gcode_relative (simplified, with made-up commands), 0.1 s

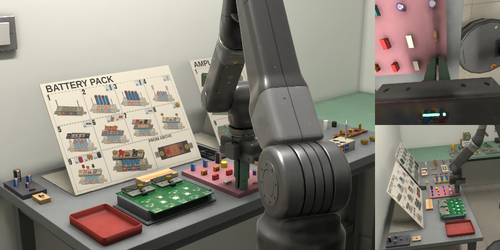R 384 -328 12, 0 0 -100, -98 20 0, 5. Base. Camera -312 769 529, 60 -76 -27, -79 -62 -1

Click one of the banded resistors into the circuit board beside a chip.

G91 G1 X0.1 Y0.1 Z7.0 A0.0 B0.0 C0.0 S0.5
